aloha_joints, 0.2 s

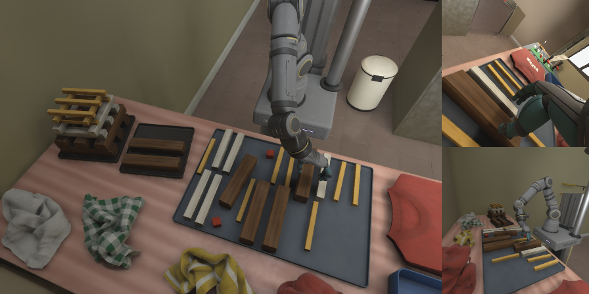R joints 31 21 40 113 32 50 -103, 414 140 80, 0 0 -100, 0 100 0, 50, tips 13 8 105, 17 70 105, 4 71 105. Torso joints 536. Base. Camera 904 56 790, -56 -23 -80, -34 94 -3
[0.538, 0.358, 0.706, 1.977, 0.551, 0.874, -1.802, 0.62, 0.013, 0.008, 0.105, 0.017, 0.070, 0.105, 0.004, 0.071, 0.105, 0.536, 0.000, 0.000, 0.000]

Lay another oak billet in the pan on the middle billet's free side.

[0.560, 0.333, 0.716, 2.021, 0.575, 0.864, -1.832, 0.66, 0.013, 0.006, 0.105, 0.017, 0.072, 0.105, 0.004, 0.072, 0.105, 0.536, 0.000, 0.000, 0.000]
